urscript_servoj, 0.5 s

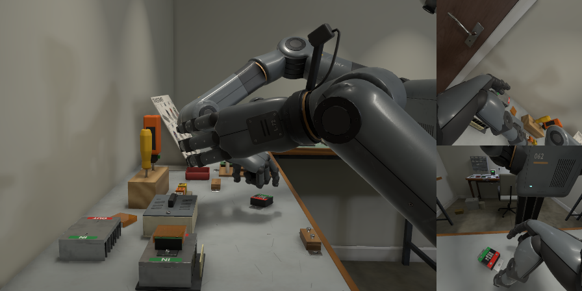R joints 110 49 -121 87 -44 102 68, 427 -177 928, -8 -54 -84, -95 29 -9, 54, tips 17 -2 124, 28 93 125, 6 44 75, -13 40 67. L joints -4 50 28 133 -101 58 -91, 472 192 1102, 37 -91 -16, -88 -40 26, 96, tips 17 13 122, 29 -106 123, 6 -107 125, -18 -107 121. Torso joints 555. Base. Camera 413 770 1160, 11 -98 -15, -99 -11 1
servoj([1.9258, 0.8619, -2.1184, 1.5119, -0.7661, 1.7756, 1.1860]) # right
rq_move(112) # right
set_thumb([0.017, -0.002, 0.124]) # right
set_index([0.028, 0.093, 0.125]) # right
set_middle([0.006, 0.044, 0.075]) # right
set_ring([-0.013, 0.040, 0.067]) # right
servoj([-0.0777, 0.8653, 0.4948, 2.3200, -1.7607, 1.0116, -1.5908]) # left
rq_move(0) # left
set_thumb([0.017, 0.013, 0.122]) # left
set_index([0.029, -0.106, 0.123]) # left
set_middle([0.006, -0.107, 0.125]) # left
set_ring([-0.018, -0.107, 0.121]) # left
set_torso([0.555])
set_base([0.000, 0.000, 0.0000])

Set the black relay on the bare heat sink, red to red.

servoj([1.8807, 0.9624, -2.1365, 1.4931, -0.6581, 1.7174, 1.3338]) # right
set_middle([0.006, 0.044, 0.074]) # right
set_ring([-0.013, 0.040, 0.066]) # right
servoj([-0.0786, 0.8644, 0.4955, 2.3194, -1.7596, 1.0115, -1.5926]) # left
set_base([0.000, 0.000, 0.0003])
